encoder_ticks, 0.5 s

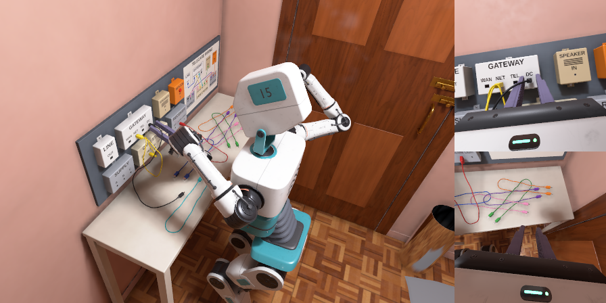R joints 97 134 -50 125 -71 99 12, 201 -530 230, 48 -13 -87, -26 -97 0, 31. L joints 121 -12 -136 106 -162 107 143, 575 -17 266, 94 2 35, 2 -100 0, 31. Torso joints 247. Base. Camera -147 877 1117, 29 -70 -66, -90 -43 6
3148,3567,1483,3474,1239,3178,2179,31,3427,1907,496,3257,207,3263,3670,31,247,0,0,2048

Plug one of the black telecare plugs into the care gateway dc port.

3149,3568,1482,3475,1238,3177,2179,31,3480,1966,648,3387,365,3220,3600,31,247,0,0,2048
